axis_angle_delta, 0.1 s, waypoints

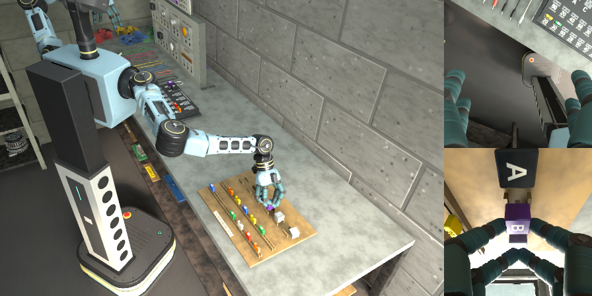R 78 -760 910, -23 -40 -89, 86 -50 0, 19, tips 19 -18 129, 19 18 130, -19 5 126, -19 -5 126. L 401 269 1262, 0 0 -100, 0 -100 0, 112, tips 19 66 131, 19 -66 131, -19 -66 131, -19 66 131. Base. Camera -733 -1023 1828, 67 39 -63, 51 -86 1

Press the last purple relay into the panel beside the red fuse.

right position: 0.0 0.0 3.2; gripper: 0.5; thumb: -0.1 2.7 -1.4; index: 0.0 -4.1 -2.7; middle: 0.0 -2.8 -2.0; ring: 0.0 2.8 -2.1
left position: 0.0 0.1 0.0; rotation: -0.80 -0.59 -0.03 0.1
base: 0.0 0.0 0.0
